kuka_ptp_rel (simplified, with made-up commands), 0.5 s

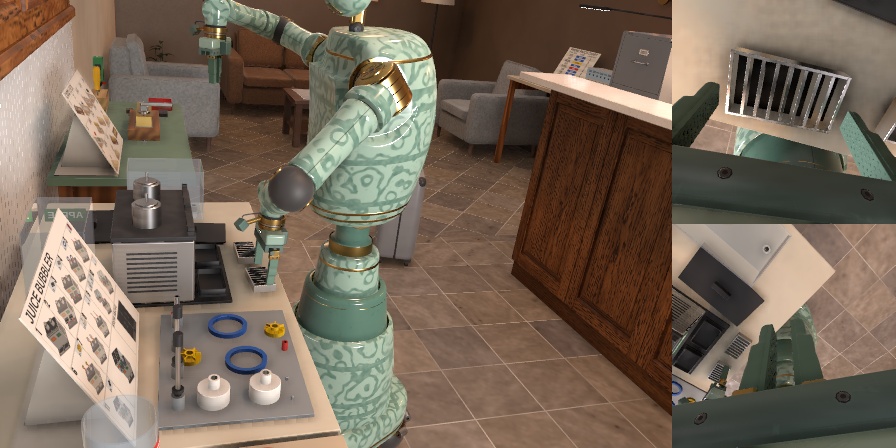R joints 122 80 -99 119 -123 129 -151, 360 -383 431, 0 1 -100, -57 -82 0, 14. L joints 58 30 -112 114 62 -87 131, 267 111 38, 8 1 -100, 10 -100 0, 110. Torso joints 375. Base. Camera 528 1486 762, -28 -88 -38, -96 26 10

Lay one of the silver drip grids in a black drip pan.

L: PTP_REL {A1 -1.01, A2 -0.55, A3 -0.05, A4 -2.00, A5 -1.11, A6 1.41, A7 -1.04}
L: GRIP(69.6)
